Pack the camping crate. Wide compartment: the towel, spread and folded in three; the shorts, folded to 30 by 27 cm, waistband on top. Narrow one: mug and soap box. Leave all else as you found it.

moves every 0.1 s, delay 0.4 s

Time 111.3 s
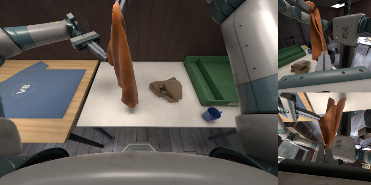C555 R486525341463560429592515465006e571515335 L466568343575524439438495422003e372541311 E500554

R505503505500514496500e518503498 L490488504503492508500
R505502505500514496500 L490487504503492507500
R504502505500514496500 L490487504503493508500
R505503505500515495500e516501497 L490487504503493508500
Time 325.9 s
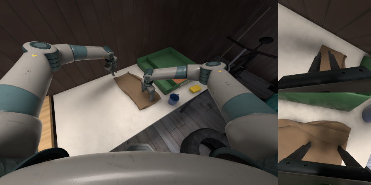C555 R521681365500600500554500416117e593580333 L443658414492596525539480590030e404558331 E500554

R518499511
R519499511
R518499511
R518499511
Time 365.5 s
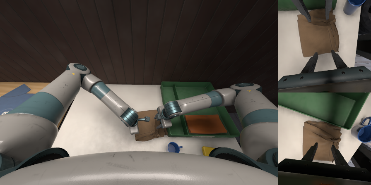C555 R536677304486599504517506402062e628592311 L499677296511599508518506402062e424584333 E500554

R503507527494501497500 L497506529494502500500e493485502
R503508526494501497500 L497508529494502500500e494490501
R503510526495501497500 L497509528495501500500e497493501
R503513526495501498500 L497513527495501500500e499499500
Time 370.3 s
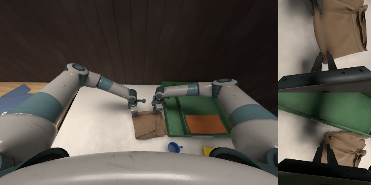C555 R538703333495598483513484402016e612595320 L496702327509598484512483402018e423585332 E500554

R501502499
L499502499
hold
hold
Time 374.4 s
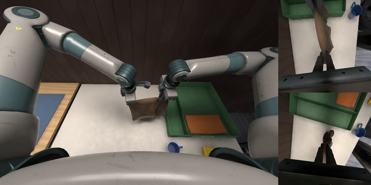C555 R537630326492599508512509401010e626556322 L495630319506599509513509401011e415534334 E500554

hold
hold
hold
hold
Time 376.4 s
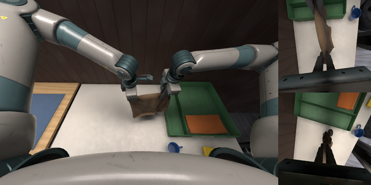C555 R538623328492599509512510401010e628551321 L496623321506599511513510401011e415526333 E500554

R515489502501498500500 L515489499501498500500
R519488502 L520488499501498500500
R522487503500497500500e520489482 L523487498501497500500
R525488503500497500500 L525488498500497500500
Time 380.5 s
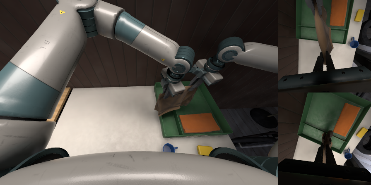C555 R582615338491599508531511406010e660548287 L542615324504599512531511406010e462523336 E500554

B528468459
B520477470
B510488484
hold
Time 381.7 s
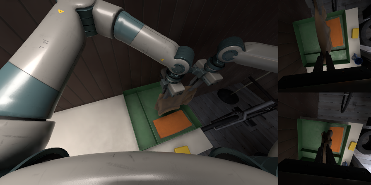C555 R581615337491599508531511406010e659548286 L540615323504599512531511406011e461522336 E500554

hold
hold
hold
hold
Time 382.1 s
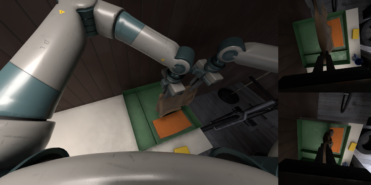C555 R580615337490599508531511405010e658548285 L540616323503599512531511406011e460522335 E500554

hold
hold
hold
hold
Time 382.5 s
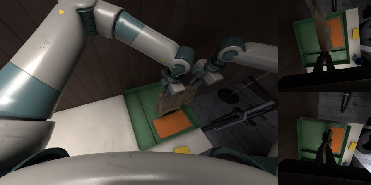C555 R581615337490599508531511406010e658548285 L541615323503599512531511406011e460522335 E500554

hold
hold
hold
hold
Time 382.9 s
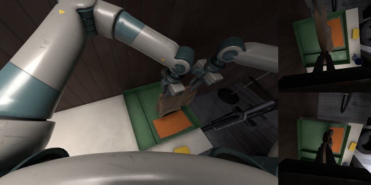C555 R581615337490599508531511406010e658548285 L540615323503599512531511406011e460522335 E500554

hold
hold
hold
R499503499 L499503499
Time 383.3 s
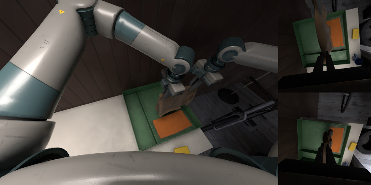C555 R581615337490599508531511406010e658548285 L541615323503599512531511406011e460522335 E500554

R500509499 L499509498
R500514499 L500514498
R501517499 L500517498
R501519499 L500519498
R501521499 L500521498
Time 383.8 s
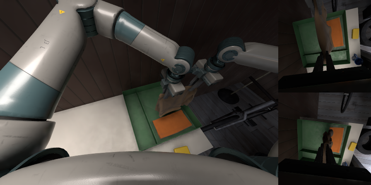C555 R581616337490599508531511406010e658548285 L541616323503599512531511406011e460522335 E500554

R501523499 L499524498
R501526499 L499525499
R501527499 L499527499500501500500
R500528500500501499500 L499528499
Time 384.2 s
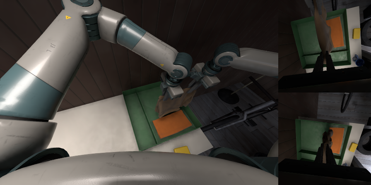C555 R581622337490599508531510406010e658551285 L541622322503599512531511406011e462526336 E500554

R499528501 L498529500
R498529502 L498530502500500499500
R497529504500500500500e495510508 L497529504499500499500
R497527506499500500500 L496527506e499520502
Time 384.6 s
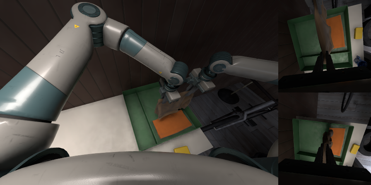C555 R582631337490599508531510406010e658554285 L541631323503599512531511406011e463533337 E500554

R496523509 L495524509499500499500e496516502
R495520512499500499500 L494520512499500499500
R493516517499500499500 L492516516498500499500
R491514521498500499500 L490514521
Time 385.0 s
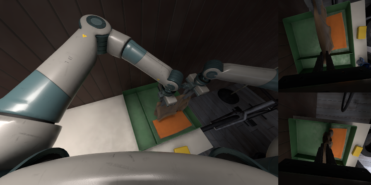C555 R581641338491599507530510405010e657559287 L541641323504599512531510405011e464540338 E500554

R490512524498500499500 L489512524498500499500
R490512525498500499500 L489513524497500499500
R491513523498500499500 L490514523
R492514521498500499500 L490514522498500500500
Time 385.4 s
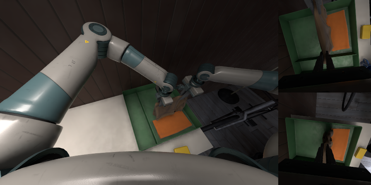C555 R580649342491599506531508405010e654561292 L539649328504599510531508405011e462545338 E500554

R492514519498500499500 L491515519498501499500
R493514518498500499500 L492514517498501499500
R493512516 L493513516498500499500
R494511514499500499500 L493512514
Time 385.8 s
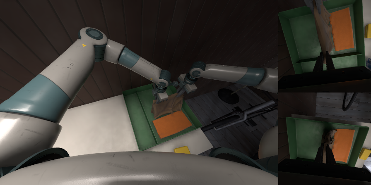C555 R577653350492600503531505405010e648564300 L537653335505600507531505405011e456550339 E500554

R495510511499500499500 L494510512499500500500
R496509509 L495508509
R497505506 L497505505499500500500
L498502501
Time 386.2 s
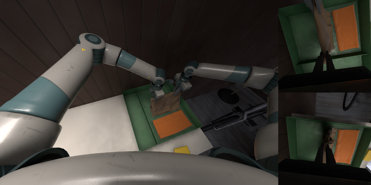C555 R575660357493600499531502405010e642567306 L534660343506600504530502405011e453555339 E500554

R499499500
hold
hold
hold
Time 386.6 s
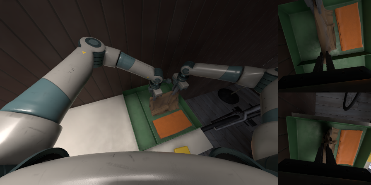C555 R573663361493600498531500405010e639569309 L532663347506600503530501405011e452558339 E500554

hold
hold
hold
R498501502499500499500 L497501502
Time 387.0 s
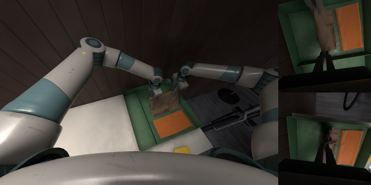C555 R573663361493600499531501405010e638569309 L532663347506600502531500405011e452558339 E500554

R496504505e490502509 L496505505499500499500
R495508509498500499500e486504512 L494508509
R494510512e485504513 L493510511498501499500
R493512513498500499500 L493512513498500499500
R493514514498500499500 L493514514498500499500
R493515516498500499500 L492515516498500499500
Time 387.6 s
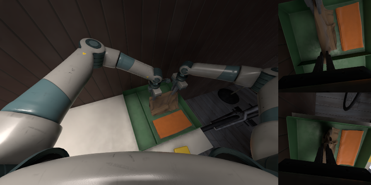C555 R572665363494600498531499405010e637570310 L532665348507600502531500405011e451559339 E500554

R492516516498500499500 L492516517498501499500
R492516517498500499500 L492517517497500499500
R493517517498500499500 L492517517497500499500
R493517517498500499500 L492518517
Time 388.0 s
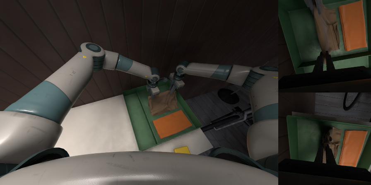C555 R571669367495600495531497405010e632572314 L530669352508600499531497405011e450563339 E500554

R492517517498500499500 L492517517499500499500
R493517517 L492518516499500499500
R493517517499500499500 L492517516498500499500
R493518516499500499500 L492518516
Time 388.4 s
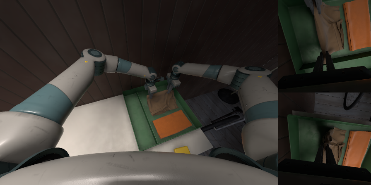C555 R568676374496600491531493405010e624576319 L527676359509599495530493405011e449569338 E500554

R493518516498500499500 L493518517498500500500
R493518517 L493518516
R493517517499500499500 L493518516499500499500
R493517516499500499500 L493518516499500499500
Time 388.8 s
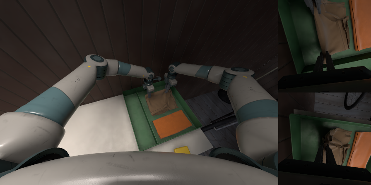C555 R566682380496599489531491405010e616580323 L525682365510599493530490405011e450575337 E500554

R494516515 L493517515
R494515514500500499500 L494515514
R495514512500500499500 L494513512500500500500
R495511510 L495511510
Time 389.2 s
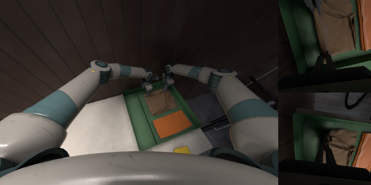C555 R563689386497599486531488406010e605586327 L523689371510599491530488405011e453582334 E500554

R496508508500500499500 L495509508500501500500
R497505505 L496506505
hold
L499499499500500500500
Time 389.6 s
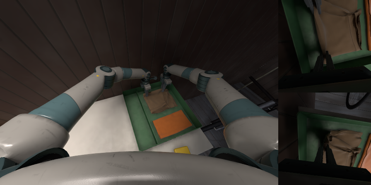C555 R562694391497599485531487406010e594590329 L521694376511599490530487406011e458588332 E500554

hold
hold
hold
hold
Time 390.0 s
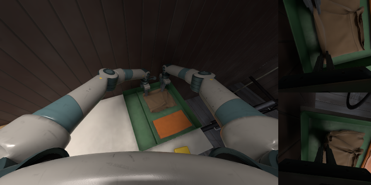C555 R561697393498599485531486406011e587593330 L520697379511599489529486405011e461591330 E500554

L498498498
hold
hold
L498498498
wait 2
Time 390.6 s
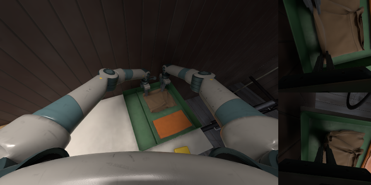C555 R561697393498599485531486406011e587593330 L520697379511599489530486405011e461591330 E500554

R499497499502500501530 L498498500502500500529
R498497501503500501500 L497498501503500501500
R498497502505500501500 L497498503505500501500
R496498503505500502500 L497497503506500501500
R498498504507500502500e509497500 L497498504507500502500
R497498505507500502500 L496498505507500502500
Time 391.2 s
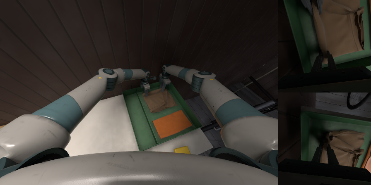C555 R561697393498599486531487406037e587593330 L520697379510599490530487405034e461590330 E500554

R497498505508500502500 L497498505508499503500
R497497505508501503500 L496498505508499502500
R497494503508501503500 L498495503507500502500
R498491501506500502500 L498492501506500501500
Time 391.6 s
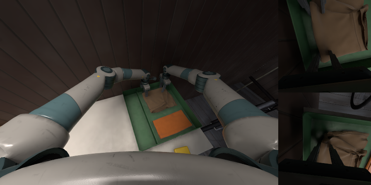C555 R560697395496600493531494405041e592592329 L519697381508600497530495405040e458588332 E500554

R498483500505500501500 L499483500505500501500
R499476499503500501500 L498476499504500501500
R499471499503500501500 L499471499e495477507
R500471497502500501500 L499471498502500501500
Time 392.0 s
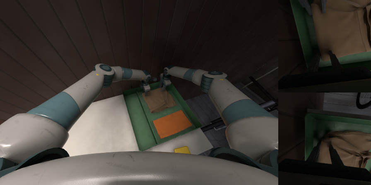C555 R560696397493600502530504405041e598590328 L519696382505600506531504405040e457586333 E500554

R500471496 L500472496
R501472493 L501473493
R501473491501500501500 L502473491
R502474489 L502474488500500500500
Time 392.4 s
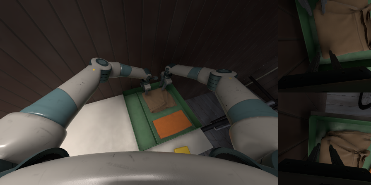C555 R560689397492599506531508405041e605586327 L519688383504599510531508405040e454579335 E500554

R503477487e515486496 L502476487501500500500
R504478486 L503479486
R504481485 L504482485
R505484483 L505484484
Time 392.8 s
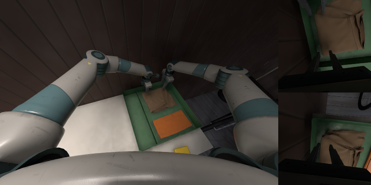C555 R560680396491599507530510405041e611581326 L519680381504599511530510405040e452571337 E500554

R505487482 L505486482499500500500
R505489481499500499500 L505489481
R505491481 L505491481
R505492482 L505492482499500500500
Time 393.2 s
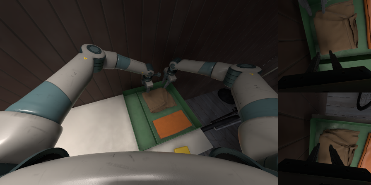C555 R562673391490599508530511405041e618576324 L521672377504599513530511405040e450564339 E500554

R505494483499500500500 L504494484
R504495486 L504496486
R502497490 L502497490
hold
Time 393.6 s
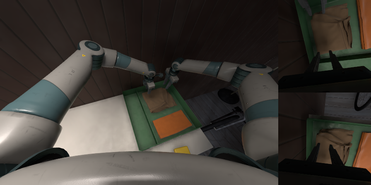C555 R564669385491599508530510405041e623573321 L523669371504599512530510405040e449561339 E500554

hold
hold
hold
hold
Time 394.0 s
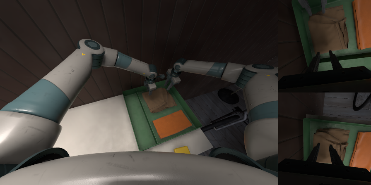C555 R565668381491599507530509405041e627572318 L524668366504599511530510405040e450560339 E500554

L500499499
hold
hold
hold
R503499493500500500540 L500499491499501500540
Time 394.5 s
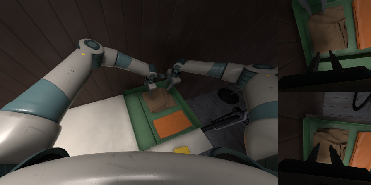C555 R565668381491599507530509405041e627572318 L524668366504599511530509405040e450559339 E500554

R507499485499500499540 L502499483499502500540
R512500477499500499540 L503499474499503500540
R515500473499500499514e516496488 L505499469499504500526e505497499
R517500469499500499500 L505499463499505501500
R519500466499501498500 L506499460499506501500
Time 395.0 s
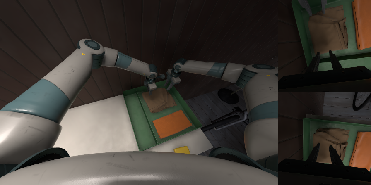C555 R566668381491599507530509405041e628572318 L525668366504599511530509405047e450559339 E500554

R520501463 L506500457498506501500
R521501461499501498500 L506500455498506501500
R522501461499500498500 L506500454498506501500
R522501460498500498500 L506500453498507501500
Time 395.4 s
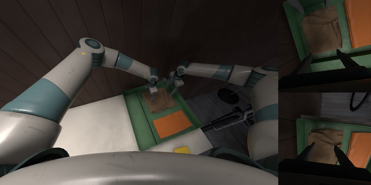C555 R571668372492600506530508405084e634571313 L527668356504599509526508404104e451558339 E500554

R522501460 L506500453498507501500e516501498
R522501460498500499500 L506500454498507501500
R522501461498500498500 L507499454498506501500
R522501461e518494475 L507500454498506501500
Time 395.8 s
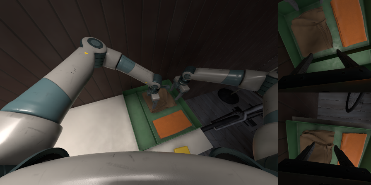C555 R578669360494600505530507405084e642570305 L529668342503600508519507402104e454558339 E500554

R521501461499501498500 L507500454498507501500
R521501461499501498500 L506500454498507501500
R521501461 L506499455498506501500
R520501463498500498500 L506499456498506501500e524504494
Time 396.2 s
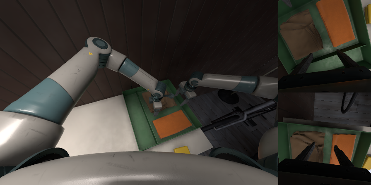C555 R586670347496600503530505405084e650569295 L532668326502600505510505401104e459558339 E500554

R519501465 L505500460498506501500e522505494
R517501469 L504500463498505501500e515512495
R515500473499501499500 L504500469498504501500e508523495
R511500478 L503499474499503501500e506520496
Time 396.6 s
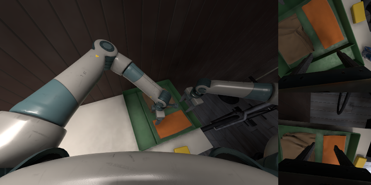C555 R594671334498600503529503404084e657567285 L535668311502600503502503400104e465560337 E500554

R506500485499500499500 L501499484
L500499491500502500500
hold
hold
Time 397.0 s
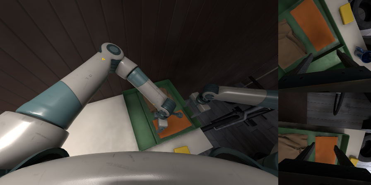C555 R601671323500600501529501404084e661566276 L537669298500600501496501400104e471563336 E500554

hold
B497502499
R499498499 B489506497
B478513495
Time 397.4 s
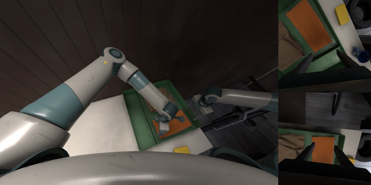C555 R603671320500600500529500404084e663565274 L538668294500600501494501400104e472566335 E500554

B467520492
B457526489
B450529487
B446532486
